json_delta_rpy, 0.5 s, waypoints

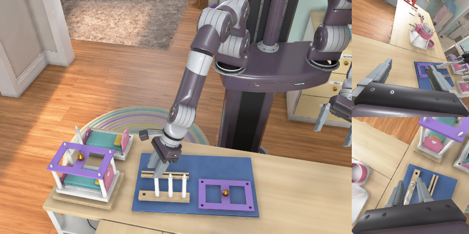R 467 -497 177, 16 -40 -90, -93 -36 0, 34. L 450 69 268, 67 -52 -53, -41 -85 32, 94. Base. Camera 1100 -484 1007, -72 6 -69, 8 100 0

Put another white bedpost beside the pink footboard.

{"right": {"position": {"x": -1.5, "y": 1.0, "z": -46.6}, "rotation": {"roll": 0.4, "pitch": 0.0, "yaw": 0.5}}, "left": {"position": {"x": -0.1, "y": 0.0, "z": 0.0}}, "base": {"forward": 0.0, "left": -0.1, "turn_left": 0.0}}
